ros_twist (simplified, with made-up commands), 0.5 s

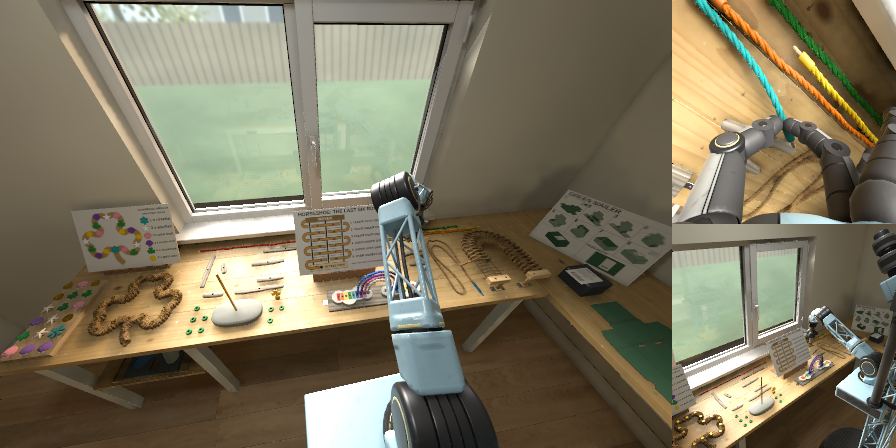R 824 -377 55, 2 -3 -100, 59 -80 4, 0, tips 0 -13 176, 30 125 157, 0 8 176, -30 123 158. Base. Camera 24 187 906, 75 -14 -65, -19 -98 0

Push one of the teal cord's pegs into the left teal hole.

twist: {linear: {x: 0.001, y: 0.000, z: -0.010}, angular: {x: 0.00, y: 0.00, z: 0.27}}
gripper: {position: 0.000}
thumb: {thumb_x: 0.000, thumb_y: 0.000, thumb_z: 0.000}
index: {index_x: 0.000, index_y: 0.000, index_z: 0.000}
middle: {middle_x: 0.000, middle_y: 0.000, middle_z: 0.000}
ring: {ring_x: 0.000, ring_y: 0.000, ring_z: 0.000}
cmd_vel: {linear: {x: 0.000, y: 0.000}, angular: {z: 0.000}}
